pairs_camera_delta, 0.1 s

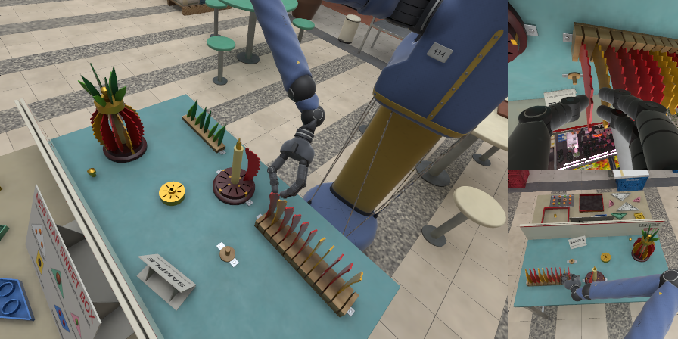R 86 66 803, -40 92 -3, 83 35 -44, 12, tips 0 -18 177, 15 17 178, -15 17 178. Base. Camera 813, 13 -64 -76

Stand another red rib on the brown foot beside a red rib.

position x=-8 y=+9 z=+0 rotation rx=-0.2 ry=-0.1 rz=-0.1 grip=-1 thumb thumb_x=+0 thumb_y=+0 thumb_z=+0 | base forward=+0 left=+0 turn_left=+0.0
